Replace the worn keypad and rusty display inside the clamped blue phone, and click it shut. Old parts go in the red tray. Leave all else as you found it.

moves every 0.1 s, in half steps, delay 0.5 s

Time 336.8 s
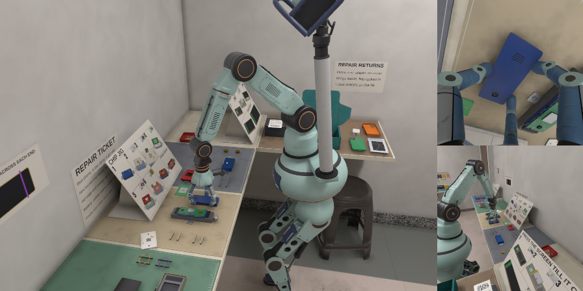C527 R478718553500600500477500403068t500462647i537523648m464524648e519582576

R458498406
R467504421
R482512454
R493520483
hold
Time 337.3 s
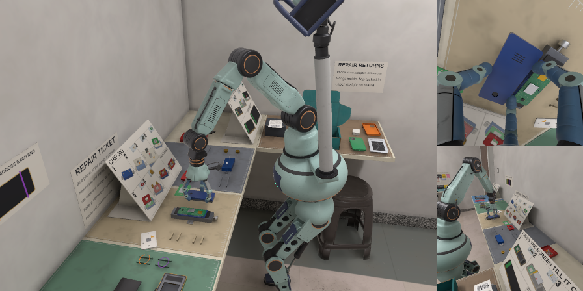C527 R473705542500600500478500403068t500462647i537523648m464524648e523578575

R498504500
hold
hold
R500504502498500502500
R500506502496502502500
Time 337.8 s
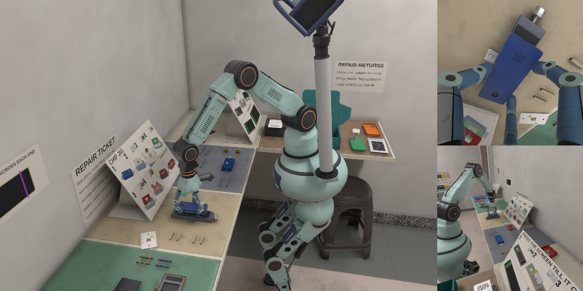C527 R467708528501600500478500402068t500462647i537523648m464524648e519588565

R500506502
R500506502
R500506500
R500504500
R500504500
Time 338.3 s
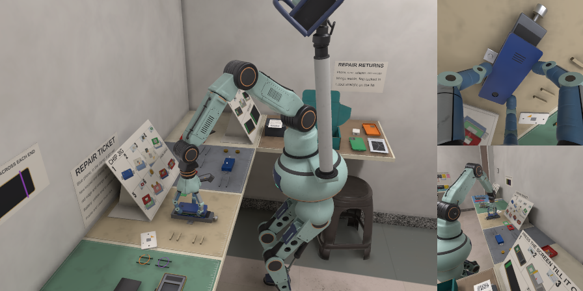C527 R466709528500600499478499402068t500462647i537523648m464524648e519587566

R500504500
R500504500
R500504500
R500504500
hold
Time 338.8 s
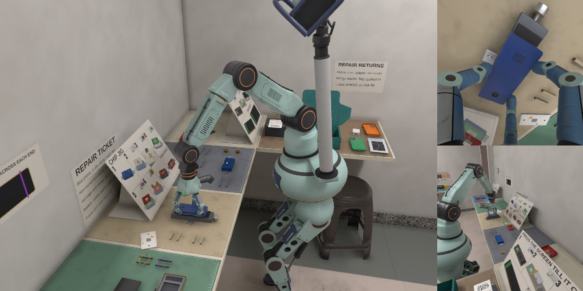C527 R466710528500600498477498403068t500462647i537523648m463524648e518588566

hold
Rt500490501i506504500m494504500
hold
Rt500490501i506503500
Rt500492500i506503500m494503500
Rt500494499i505501499m495501499
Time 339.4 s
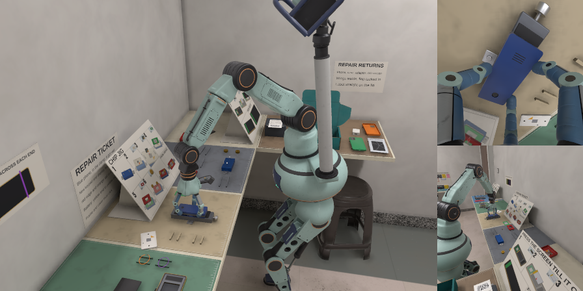C527 R466711528500600498477498403068t500462647i537523648m464524648e518588565

hold
Rt500497499m497499499
Rt500498499
hold
hold
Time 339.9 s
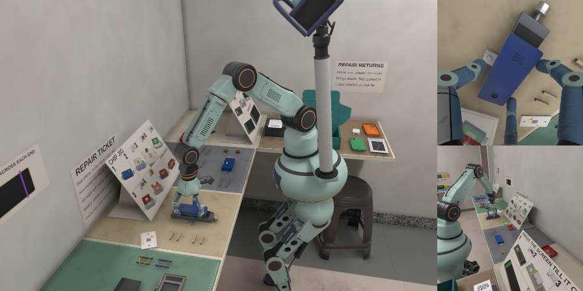C527 R466711528500600498477498403084t500451648i543527648m458528648e518589565

R500496500t500505500i496497500m504497500
R500488500
R502474502t500505500m504498500
R503466506504498498500t500504500i496498500m504498500
R512476523512496497500t500507499i491495499m509495499
R519492536518496496500t500502500i498499500m502499500
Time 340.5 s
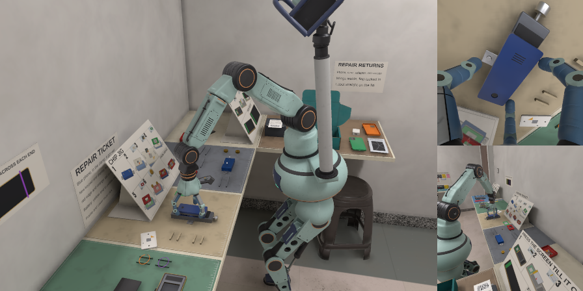C527 R466711528500600498477498403092t500446647i546527647m453527647e518588565

R516510528514496497500t500510499i488493498m512493498
R509518513508498499500t500498500i502501500m498502500
R504520504
R502518502502500500500
R502520500i504503501m494503502
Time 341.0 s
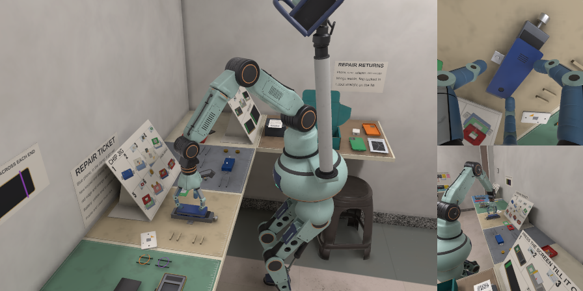C527 R468705532501600504479504402074t500454646i539523646m461522646e520585567

R500524500i505503501m493503502
R500522500i505503501m492504502
Ri506504501m491505503
R502510502i506505502m490506504
R502496500i507505502m489507503
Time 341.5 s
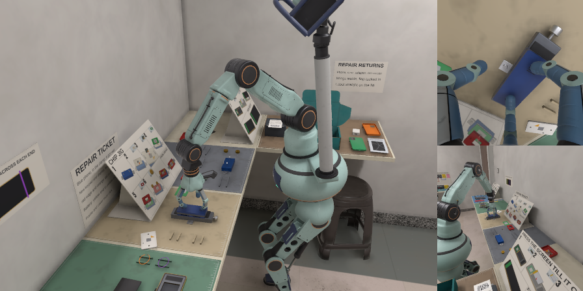C527 R470708535501600509480509402071t500453646i537521646m464521644e520586566

R499478492i506504501m488506503
R496460482500500498500i501501500m490505501
R498446474498500500500i498499500m501499500
R499440468496500502500i497498500m505497499
R499446470496500500500m506497499
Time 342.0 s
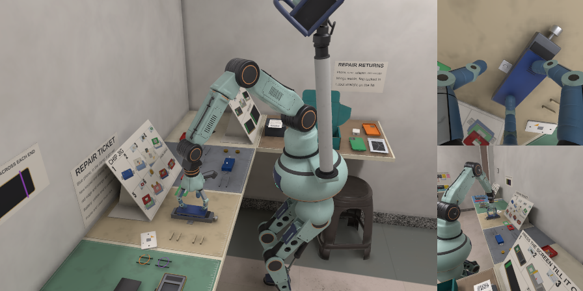C527 R470708535501600509480509402077t500453646i542524647m461523647e520585566

R498462478496500500500m504498499
R497480488
hold
hold
hold
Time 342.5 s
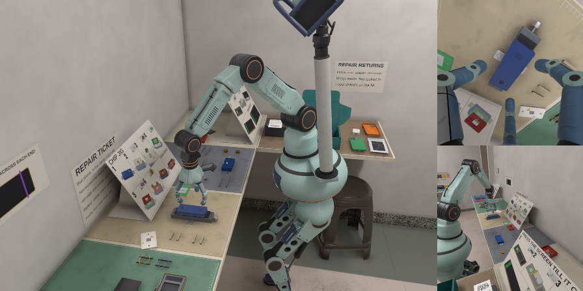C527 R470695528501600507480507402081t500453646i542524647m456525647e524582566

R502480502
R506456505
R519434512
R536424523
R555432535
R567446540
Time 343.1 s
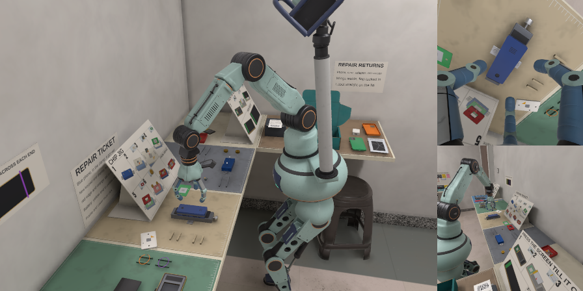C527 R469691526501600506480506402079t500453646i541524647m459524647e526579567

R557464533
R542476526
R521490512
R506498503
hold
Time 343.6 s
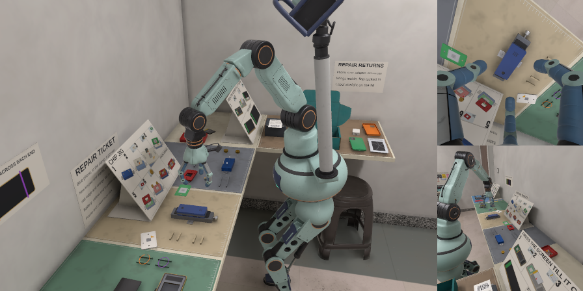C527 R479673532500600505480505402079t500453646i541524647m459524647e539566577

hold
hold
hold
hold
hold
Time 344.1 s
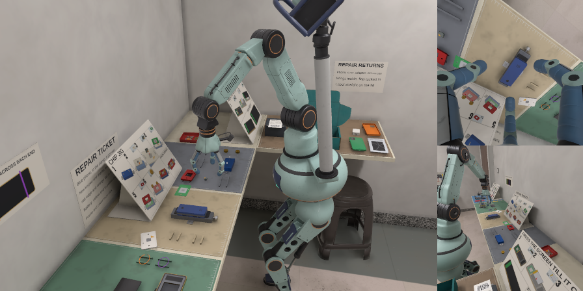C527 R486669537501600505480505402079t500453646i541524647m459524647e544563580

hold
hold
hold
hold
hold
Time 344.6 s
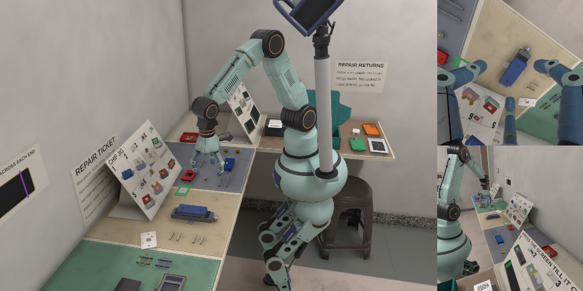C527 R486669537501600506480506402079t500453646i541524647m459524647e544563580

hold
hold
hold
hold
hold
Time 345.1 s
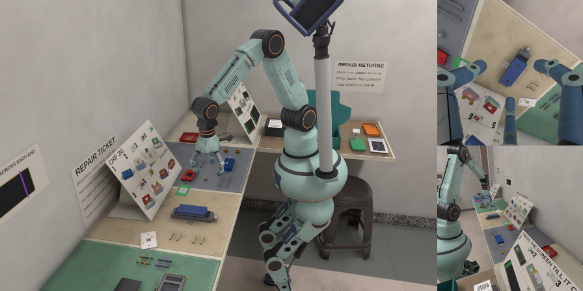C527 R486669537501600506480506402079t500453646i541524647m459524647e544563580

done
